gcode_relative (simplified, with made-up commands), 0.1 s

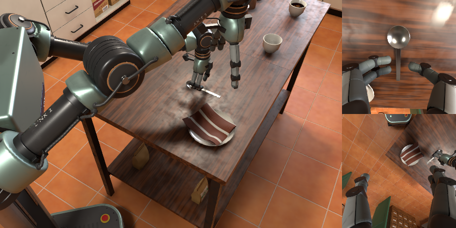R 623 -14 410, 0 0 -100, 0 100 0, 126, tips 0 -75 146, 12 74 147, -12 74 147. L 672 295 32, 3 -3 -100, 70 72 0, 33, tips 0 27 129, 12 -23 130, -12 -23 131. Camera 357 -608 951, 13 64 -76, 98 -21 -1

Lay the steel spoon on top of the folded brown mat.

T2 G91 G1 X0.3 Y-0.2 Z-1.9 A0.1 B0.1 C0.3 S27.2
T2 M100 (thumb) 0.0 -2.3 0.0
